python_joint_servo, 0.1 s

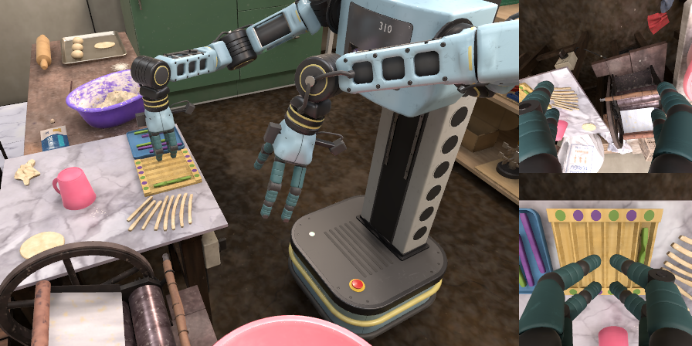R joints 56 29 -48 73 54 -100 -57, 565 -226 668, 1 0 -100, 8 100 0, 9, tips 19 -12 131, 19 13 131, -19 12 131, -19 -13 131. L joints -44 131 45 122 97 -55 -49, 470 172 800, 31 -13 -94, 38 92 0, 112, tips 19 66 131, 19 -66 131, -19 -66 131, -19 66 131. Torso joints 487. Base. Camera 749 654 1259, -37 -70 -61, -88 47 -1
right.servo_j([0.969, 0.514, -0.839, 1.271, 0.946, -1.745, -0.992])
right.gripper.move(0.009)
right.move_thumb(0.019, -0.012, 0.131)
right.move_index(0.019, 0.013, 0.131)
right.move_middle(-0.019, 0.012, 0.131)
right.move_ring(-0.019, -0.013, 0.131)
left.servo_j([-0.772, 2.283, 0.793, 2.125, 1.701, -0.955, -0.848])
left.gripper.move(0.112)
left.move_thumb(0.019, 0.066, 0.131)
left.move_index(0.019, -0.066, 0.131)
left.move_middle(-0.019, -0.066, 0.131)
left.move_ring(-0.019, 0.066, 0.131)
torso.move(0.487)
base.move(0.000, 0.000, 0.000)

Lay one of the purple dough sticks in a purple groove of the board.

right.servo_j([0.926, 0.666, -0.784, 1.293, 0.997, -1.732, -1.122])
right.move_index(0.019, 0.012, 0.131)
right.move_middle(-0.019, 0.013, 0.131)
left.servo_j([-0.772, 2.284, 0.793, 2.124, 1.702, -0.956, -0.848])
